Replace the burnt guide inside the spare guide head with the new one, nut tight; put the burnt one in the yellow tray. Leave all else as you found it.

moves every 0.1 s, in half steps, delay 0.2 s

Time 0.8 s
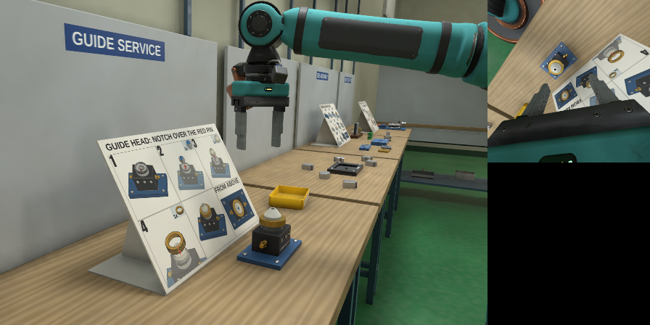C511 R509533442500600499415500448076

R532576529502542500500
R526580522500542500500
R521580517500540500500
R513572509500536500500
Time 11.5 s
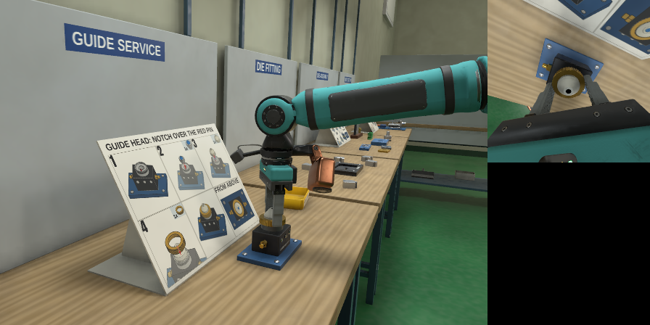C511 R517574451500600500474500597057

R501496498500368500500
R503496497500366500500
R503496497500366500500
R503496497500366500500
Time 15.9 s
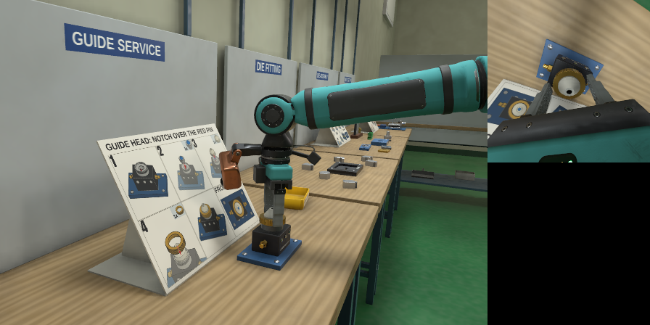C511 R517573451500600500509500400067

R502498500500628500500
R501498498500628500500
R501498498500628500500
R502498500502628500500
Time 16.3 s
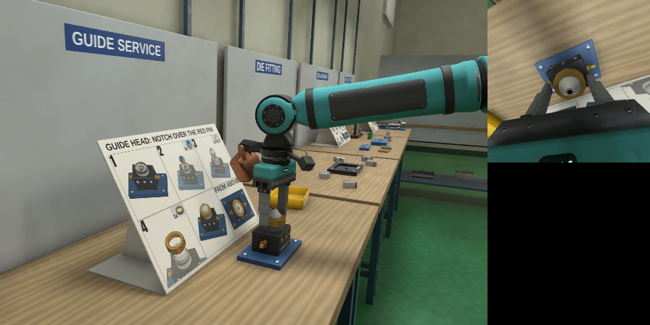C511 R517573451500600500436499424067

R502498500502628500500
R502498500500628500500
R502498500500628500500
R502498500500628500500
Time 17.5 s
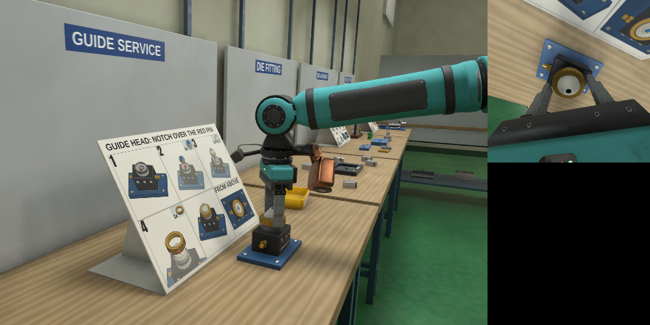C511 R517574451500600500482500598067

R502496500500500500479
hold
hold
hold
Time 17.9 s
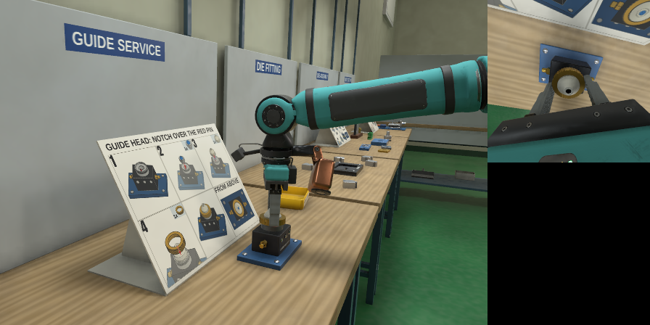C511 R517574451500600500501500600058

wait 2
R502498500500464500500
R502496500500426500500
R502496500500390500500
R502496500500376500500
R502496500500370500500
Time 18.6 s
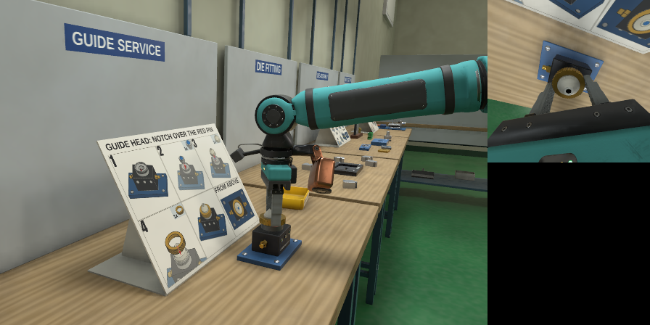C511 R517573451500600500483500598057

R502496500500368500500
R504496499500366500500
R503496497500366500500
R503496497500366500500
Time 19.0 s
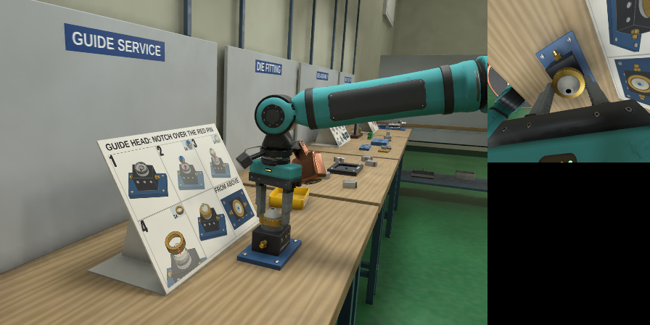C511 R517573451500600500425500566057

R503496497500366500500
R503496497500366500500
R506496499500368500500
R506496499500368500500
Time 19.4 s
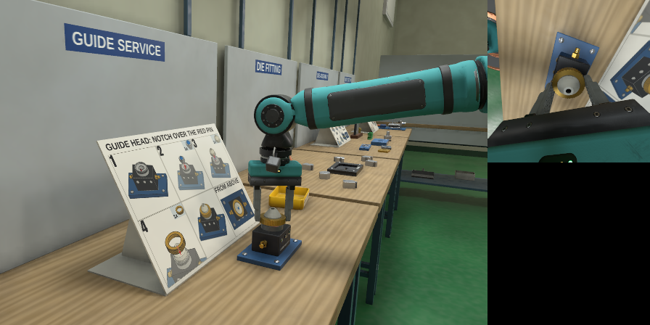C511 R517573451500600500402500480057

R506496499500368500500
R506496499500366500500
R506496499500366500500
R506496499500366500500
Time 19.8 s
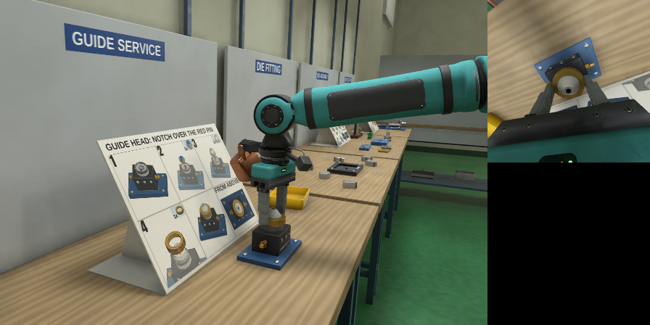C511 R517573451500600500448500415057

R506496499500366500500
R506496500500368500500
R506496500500368500500
R506496500500368500500
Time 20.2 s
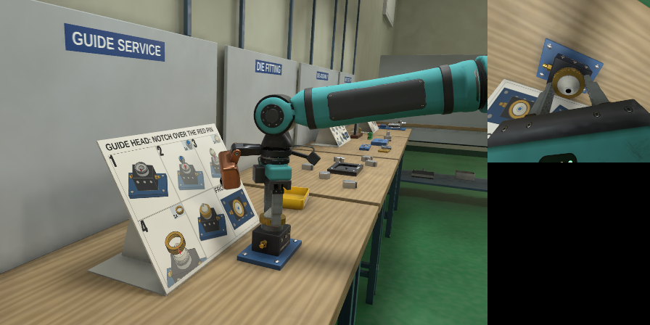C511 R517573451500600500517500401057

R506496500500366500500
R506496500500366500500
R504496501500366500500
R504496501500368500500
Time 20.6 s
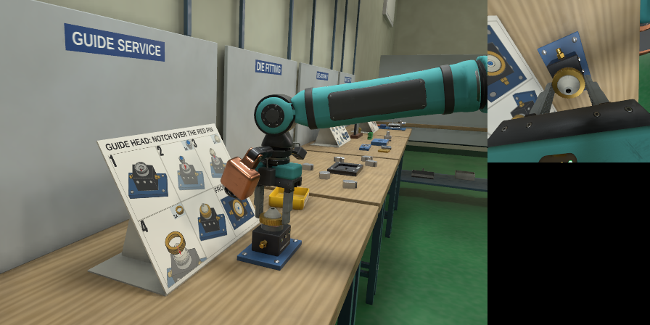C511 R517573450500600500589500454057

R504496501500368500500
R504496501500368500500
R504496501500372500500
R502496501500398500500
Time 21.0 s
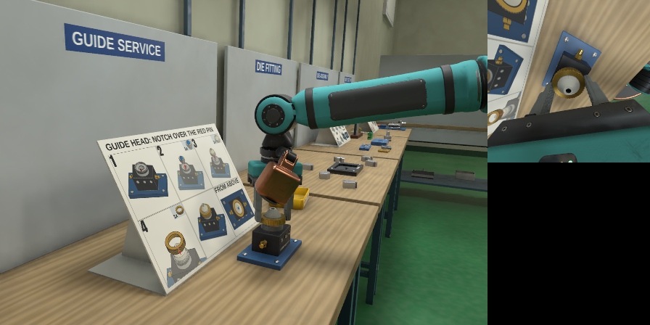C511 R517573450500600500594500533057

R502498501500432500500
R502498501500466500500
R502498501500490500510
R502498501500524500500
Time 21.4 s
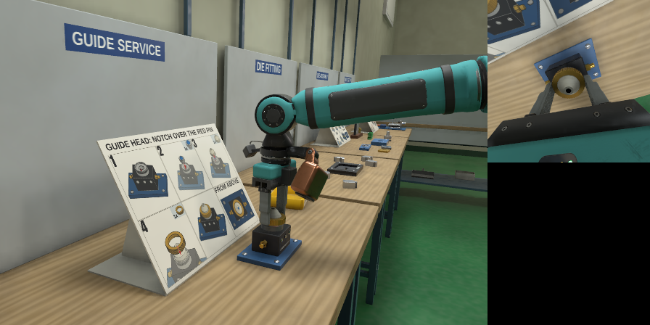C511 R517573451500600500554500584057

R502498500500558500500
R502496500500592500500
R502496500500612500500
R502498500500624500500
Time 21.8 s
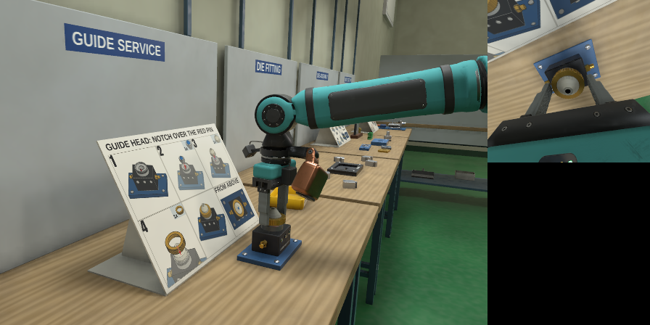C511 R517573451500600500556500583067

R502498500500628500500
R502498500500628500500
R502498500500628500500
R502498500500628502500
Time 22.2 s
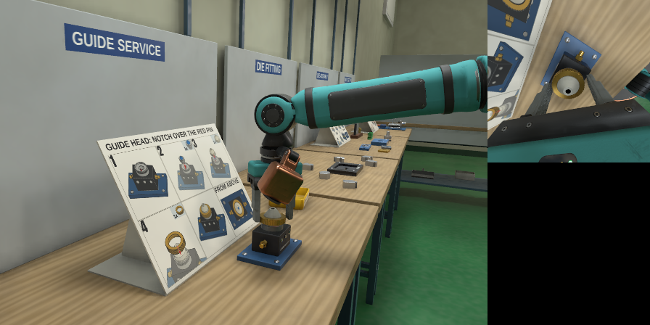C511 R517573451500600500596500529067

R502498500500628502500
R504498499500628502500
R504498499500628500500
R502498500500628500500
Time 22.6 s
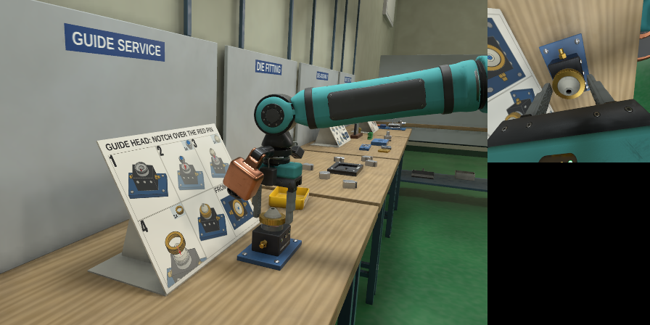C511 R517573451500600500588500452067

R502498500500628500500
R502498500500628500500
R502498500502628500500
R501496498502628500500
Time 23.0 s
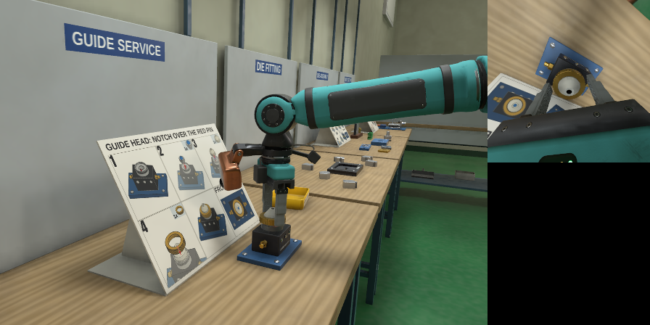C511 R517573451500600500519500402067

R501498498502628500500
R502498500500628500500
R502498500500628500500
R502498500500628500500
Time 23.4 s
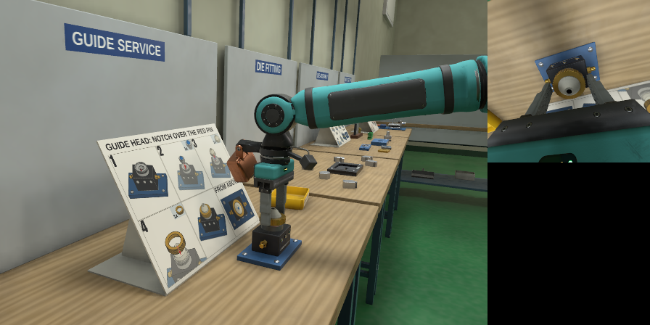C511 R517573451500600500452500412067

R502496500502628500500
R502498500502628500500
R502498500500628500500
R502498500500630500500
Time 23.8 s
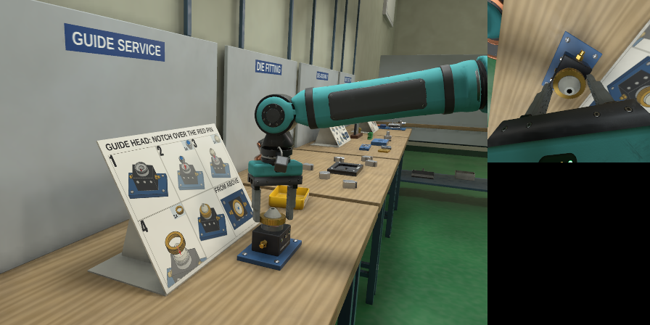C511 R517573451500600500404500473067

R502498500500630500500
R502498500500628500500
R502498500500628500500
R502498500500628500500
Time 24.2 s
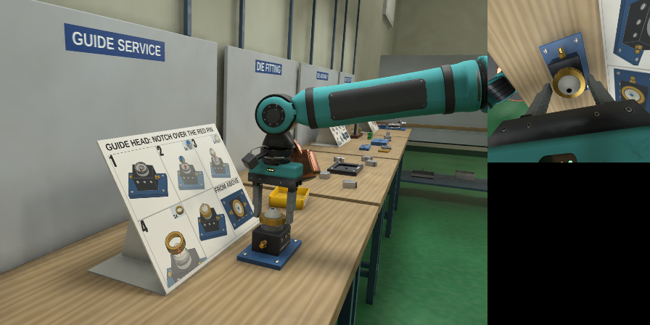C511 R517573451500600500413500549067

R502498500500622500500
R502498500500584500500
hold
R502496500498510500500
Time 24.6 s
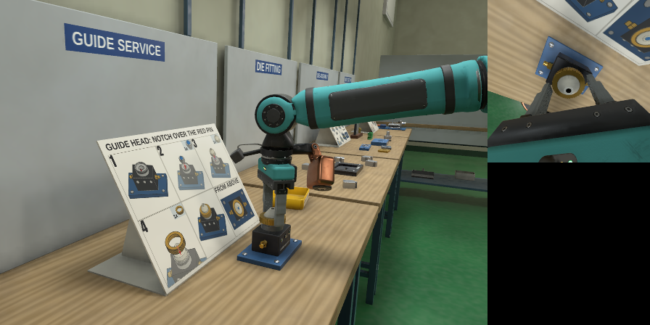C511 R517573451500600500474500597067

R502498500498500500479
R502498500500500500500
hold
hold
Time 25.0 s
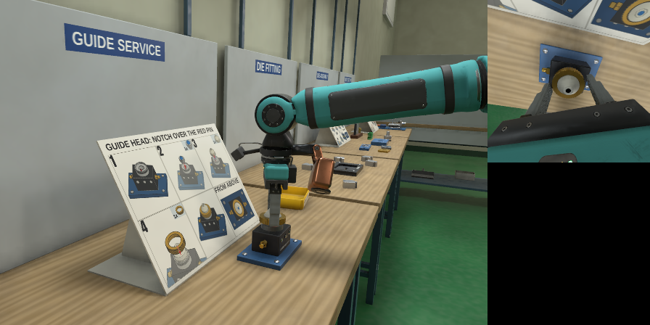C511 R517573451500600500501500600067

hold
hold
R502498500500464500500
R502498500500426500500
R502498500500390500500
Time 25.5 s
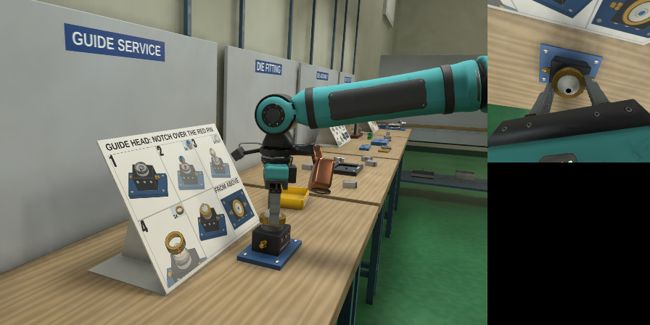C511 R517573451500600500501500600057

R502498500500378500500
R502498500500374500500
R502498500500372500500
R504498499500372500500
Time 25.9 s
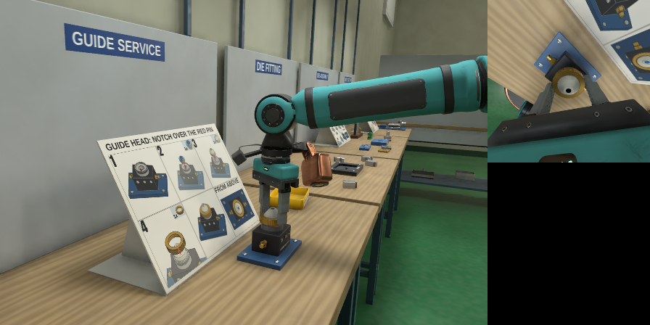C511 R517573451500600500449500586057

R504498499500370500500
R503496497500370500500
R503496497500370500500
R503496497500372500500
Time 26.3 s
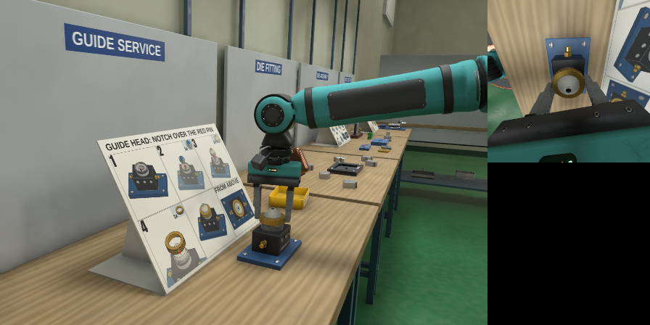C511 R517573451500600500401500514057

R504496499500372500500
R506496499500372500500
R506494499500372500500
R506494499500372500500
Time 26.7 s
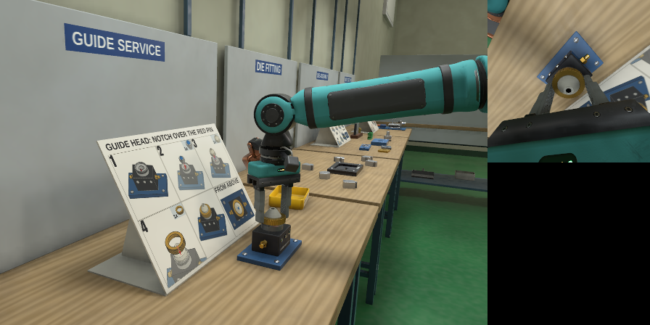C511 R517573451500600500415500448057

R506494499500370500500
R506494499500370500500
R506494499500370498500
R506492500500372498500
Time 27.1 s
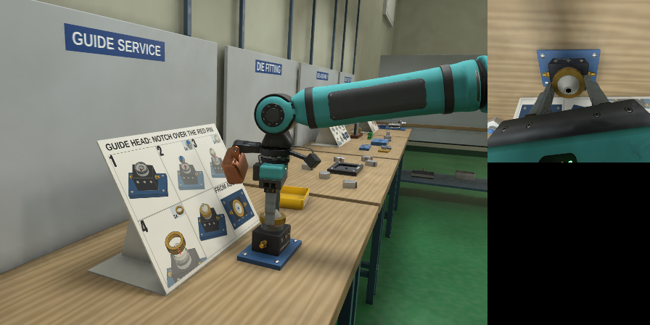C511 R517573451500600500478500403057

R506494500500378498500
R506494500500416500500
R506496500500458500500
hold
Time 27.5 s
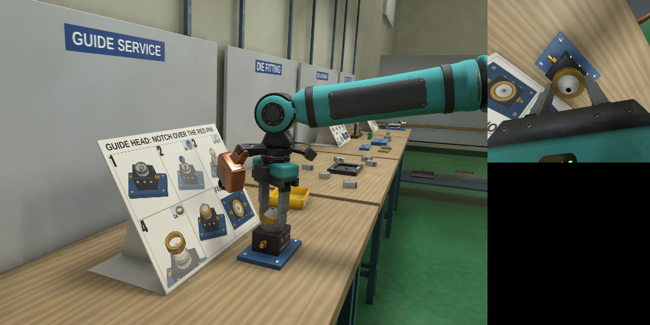C511 R517572451500600500560500420057

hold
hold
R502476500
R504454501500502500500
